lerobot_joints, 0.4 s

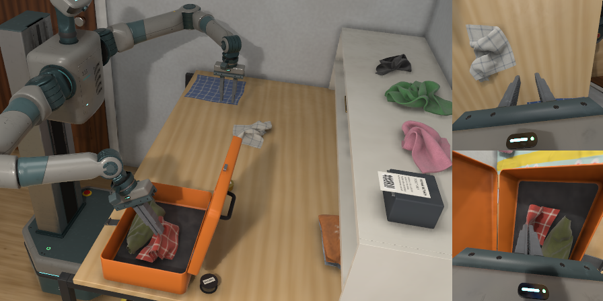R joints 108 88 -110 116 -106 61 -59, 566 -543 98, 52 0 -85, -85 0 -52, 3. L joints 103 47 -101 99 98 -88 -39, 619 293 118, 0 1 -100, -100 0 0, 40. Torso joints 591. Base. Camera 884 -1457 1068, -12 81 -57, 98 19 6
{"right_j1.pos": 108.4, "right_j2.pos": 88.5, "right_j3.pos": -109.6, "right_j4.pos": 115.6, "right_j5.pos": -105.7, "right_j6.pos": 60.9, "right_j7.pos": -58.9, "right_grip.pos": 2, "left_j1.pos": 102.7, "left_j2.pos": 47.3, "left_j3.pos": -100.6, "left_j4.pos": 99.0, "left_j5.pos": 98.0, "left_j6.pos": -87.7, "left_j7.pos": -39.0, "left_grip.pos": 31, "t1.pos": 590.5, "forward.pos": 0.0, "left.pos": 0.0, "turn_left.pos": 0.0}

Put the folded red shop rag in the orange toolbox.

{"right_j1.pos": 106.7, "right_j2.pos": 81.8, "right_j3.pos": -110.6, "right_j4.pos": 108.0, "right_j5.pos": -101.0, "right_j6.pos": 62.4, "right_j7.pos": -61.2, "right_grip.pos": 0, "left_j1.pos": 102.7, "left_j2.pos": 47.3, "left_j3.pos": -100.6, "left_j4.pos": 99.0, "left_j5.pos": 98.0, "left_j6.pos": -87.7, "left_j7.pos": -39.0, "left_grip.pos": 31, "t1.pos": 590.5, "forward.pos": 0.0, "left.pos": 0.0, "turn_left.pos": 0.0}
